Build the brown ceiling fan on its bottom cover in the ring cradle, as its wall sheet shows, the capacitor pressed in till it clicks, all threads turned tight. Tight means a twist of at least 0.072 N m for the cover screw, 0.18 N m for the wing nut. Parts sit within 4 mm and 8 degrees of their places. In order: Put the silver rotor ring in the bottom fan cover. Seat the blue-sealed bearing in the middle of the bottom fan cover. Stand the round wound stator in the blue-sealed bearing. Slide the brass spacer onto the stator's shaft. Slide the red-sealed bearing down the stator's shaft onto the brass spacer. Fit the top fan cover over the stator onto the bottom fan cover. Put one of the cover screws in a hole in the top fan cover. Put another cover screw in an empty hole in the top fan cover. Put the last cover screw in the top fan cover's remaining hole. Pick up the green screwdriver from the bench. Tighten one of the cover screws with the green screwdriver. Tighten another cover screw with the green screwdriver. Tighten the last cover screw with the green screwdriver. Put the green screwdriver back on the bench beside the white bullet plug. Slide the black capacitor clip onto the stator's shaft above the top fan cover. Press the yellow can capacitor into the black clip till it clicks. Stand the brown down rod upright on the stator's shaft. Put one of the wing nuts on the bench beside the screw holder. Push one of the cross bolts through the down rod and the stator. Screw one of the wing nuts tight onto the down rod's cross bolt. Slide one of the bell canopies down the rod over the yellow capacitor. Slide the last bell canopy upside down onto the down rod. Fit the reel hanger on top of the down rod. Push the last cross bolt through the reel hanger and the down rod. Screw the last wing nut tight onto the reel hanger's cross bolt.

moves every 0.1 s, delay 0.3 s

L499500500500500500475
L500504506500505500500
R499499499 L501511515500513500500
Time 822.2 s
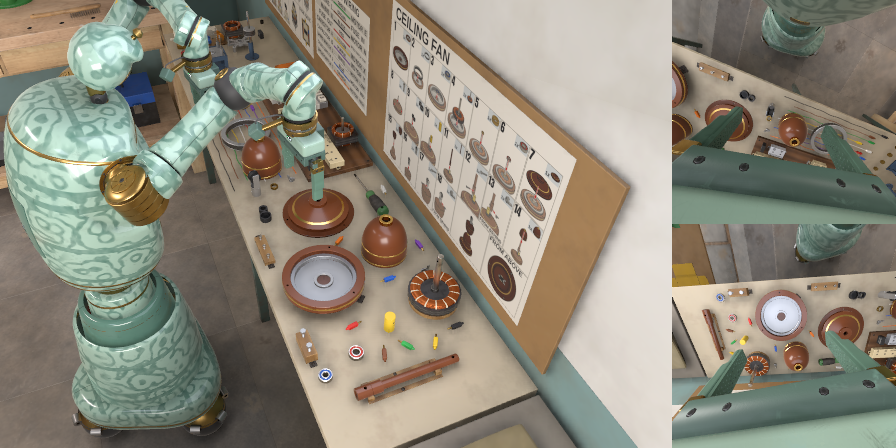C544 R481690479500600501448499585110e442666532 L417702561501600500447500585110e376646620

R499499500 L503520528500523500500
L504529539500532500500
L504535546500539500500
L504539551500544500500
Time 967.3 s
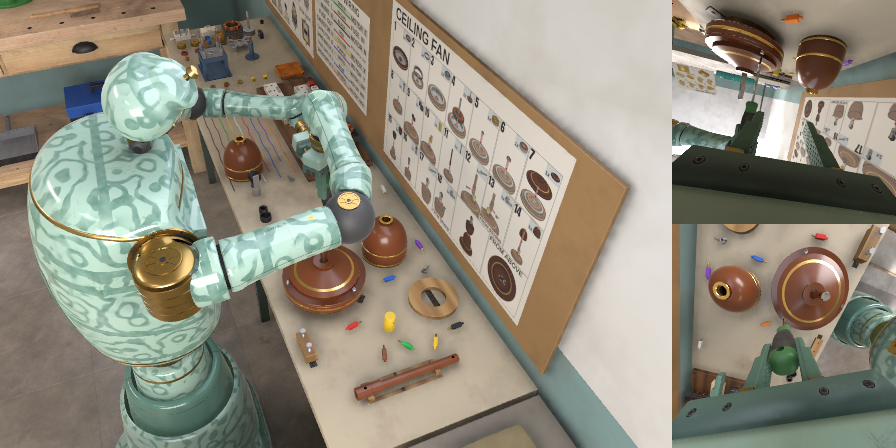C544 R495717502501600498448499414031e504671433 L496729536543531415589500546055e400708585

R499500500499446501500
R500500500499446500500
R499499500500446501500e499508502
R499499500500446502500e500502500
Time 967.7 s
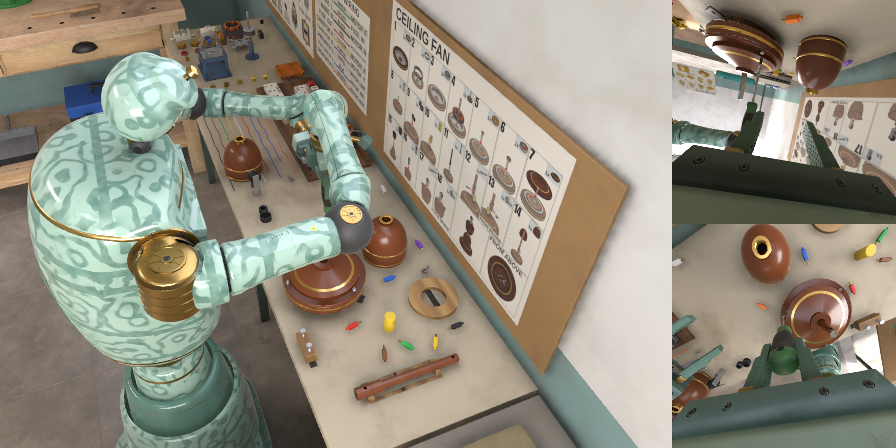C544 R495717502500600498525498403031e503679434 L496729536543531415589500546055e400708585

R500499500499446501500e500499500
R499500500499446501500e500499500
R499500500499446501500e500499500
R499499500500446501500e500500500
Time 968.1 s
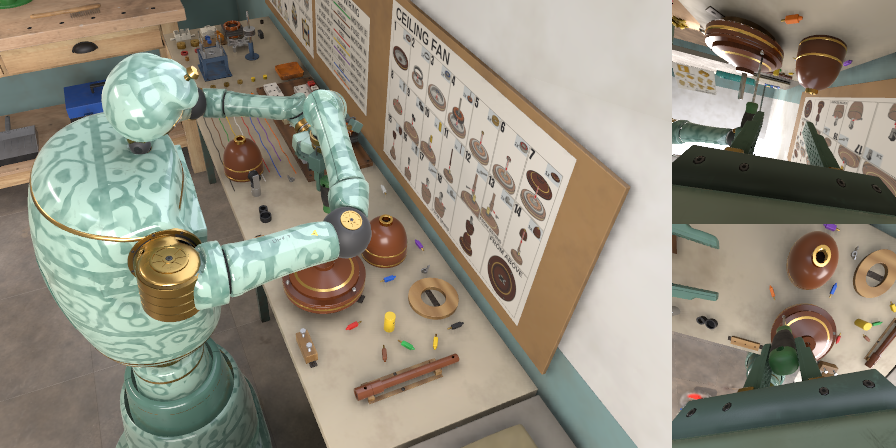C544 R495717502501600498586498449031e502683435 L496729536543531415589500546055e400708585

R499499500500450501500
R499499499500468501500
R499499500499487501500
hold
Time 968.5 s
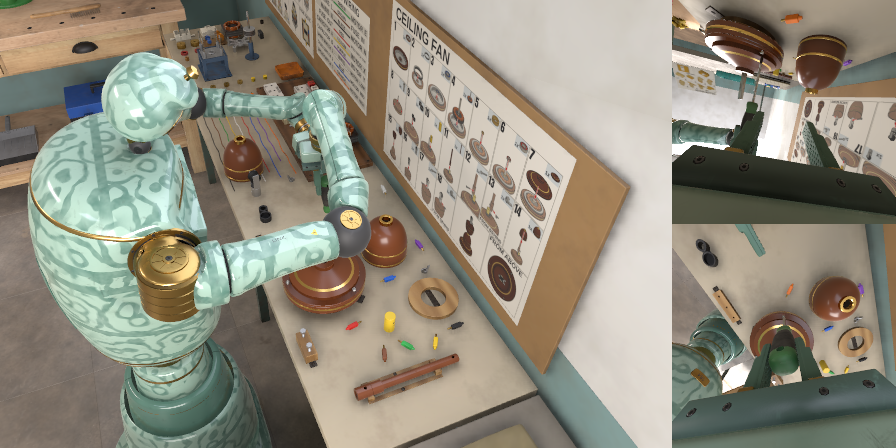C544 R494717503501600498597499524031e502682436 L496729536543531415589500546055e400708585

hold
R500500499
hold
hold
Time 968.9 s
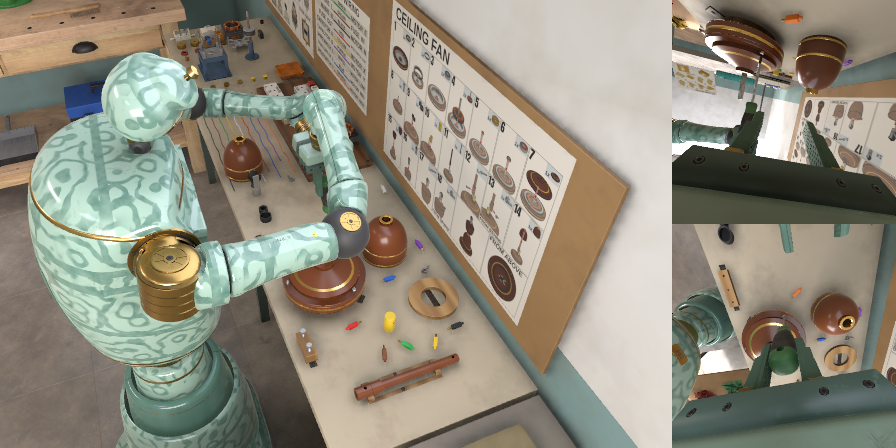C544 R494717503501600498591500542031e502684436 L496729536543531415589500546055e400708585

hold
R500501499
R500505499
R500507499
R500506499
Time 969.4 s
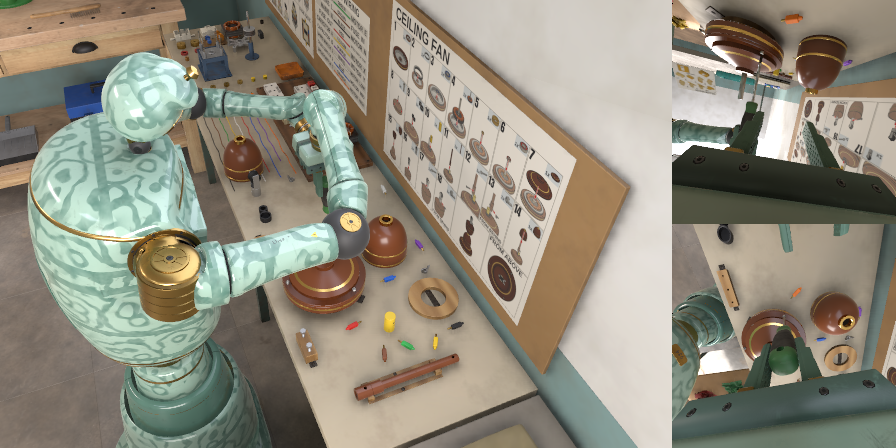C544 R494717503501600498591500542031e502684436 L496729536543531415589500546055e400708585

R500504499501511499500
R500504499501532498500
R500504500501549498500
R501504500500555499500
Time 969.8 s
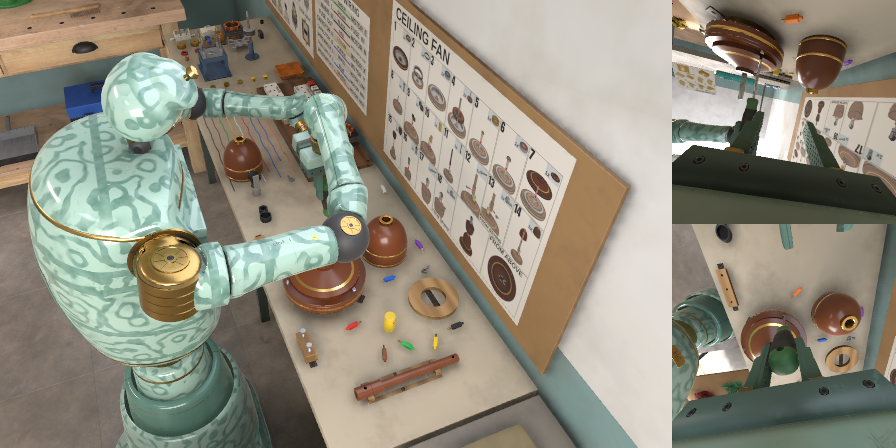C544 R494719502501600498593500537031e502686436 L496729536544531415589500546055e400708585

R501504500500555499500
R501504500500555498500
R500504500500556498500
R501504499500556498500
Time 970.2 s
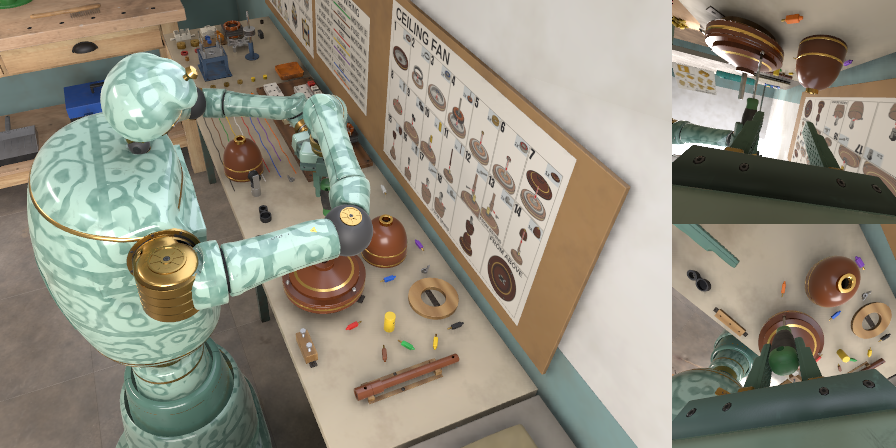C544 R494719502500600499597499475031e503680434 L496729536543531415589500546055e400708585

R501504499500555498500
R501504499500555498500
R501504499499556498500
R502504499499556498500
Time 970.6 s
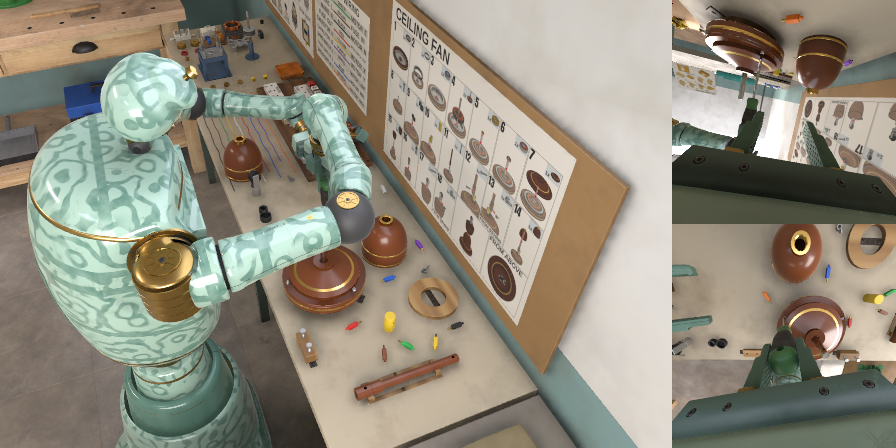C544 R494719503500600499551499414031e504671433 L496729536543531415589500546055e400708585

R502505499499555498500
R501505498499555498500
R501504498499556497500
R502504498499556498500
